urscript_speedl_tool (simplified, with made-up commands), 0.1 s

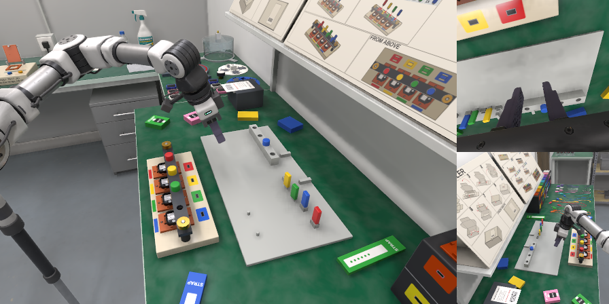R -34 402 625, 32 94 10, -30 0 95, 31. Base. Camera 506, -1 59 80, 100 2 0

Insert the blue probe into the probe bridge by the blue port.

speedl(in_tool([-0.212, 0.009, 0.113, 0.03, 0.00, 0.04]), a=5)
rq_move(183)
set_base([0.000, 0.000, 0.00])
